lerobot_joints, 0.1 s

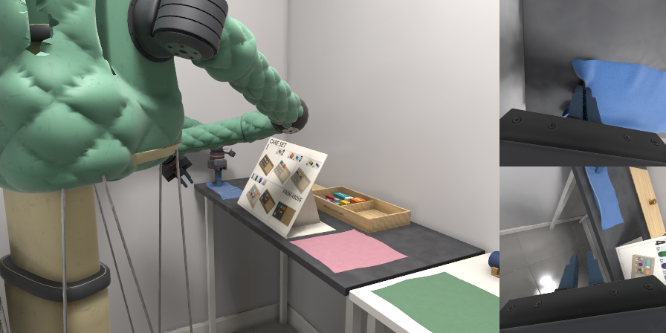R joints 66 -2 -108 96 25 -89 51, 613 290 108, 64 0 -76, 66 -52 55, 16. L joints 66 35 -90 51 84 -66 -11, 946 410 13, -1 -2 -100, -48 -88 3, 3. Torso joints 931. Base. Camera -619 -877 537, 80 56 -21, 58 -82 -1
{"right_j1.pos": 66.4, "right_j2.pos": -1.9, "right_j3.pos": -108.2, "right_j4.pos": 96.2, "right_j5.pos": 24.7, "right_j6.pos": -89.1, "right_j7.pos": 51.1, "right_grip.pos": 14, "left_j1.pos": 65.6, "left_j2.pos": 34.6, "left_j3.pos": -90.4, "left_j4.pos": 51.5, "left_j5.pos": 84.0, "left_j6.pos": -66.3, "left_j7.pos": -10.8, "left_grip.pos": 3, "t1.pos": 930.7, "forward.pos": 0.0, "left.pos": 0.0, "turn_left.pos": 0.0}

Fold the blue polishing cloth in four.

{"right_j1.pos": 66.4, "right_j2.pos": -1.9, "right_j3.pos": -108.2, "right_j4.pos": 96.2, "right_j5.pos": 24.7, "right_j6.pos": -89.1, "right_j7.pos": 51.1, "right_grip.pos": 14, "left_j1.pos": 65.5, "left_j2.pos": 34.6, "left_j3.pos": -90.3, "left_j4.pos": 51.4, "left_j5.pos": 84.1, "left_j6.pos": -66.2, "left_j7.pos": -10.9, "left_grip.pos": 2, "t1.pos": 930.6, "forward.pos": 0.0, "left.pos": 0.0, "turn_left.pos": 0.0}
